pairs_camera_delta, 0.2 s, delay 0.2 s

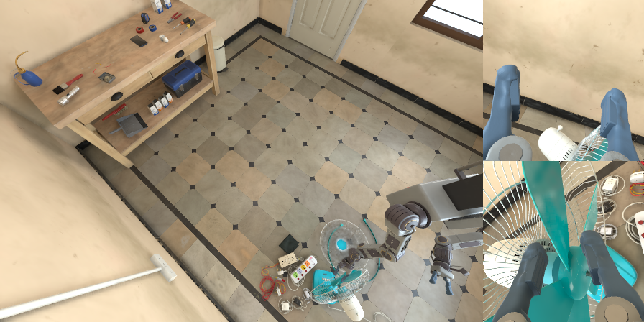R 632 745 1208, -43 88 19, -63 -45 64, 30. L 1005 634 941, -56 68 -48, -81 -56 16, 72. Base. Camera 1884, 0 -41 -91

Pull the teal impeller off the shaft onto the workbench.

R: position x=-12 y=+46 z=+0 rotation rx=+0.1 ry=-0.2 rz=-0.5 | L: position x=+0 y=+0 z=+0 | base forward=+0 left=+0 turn_left=+0.0
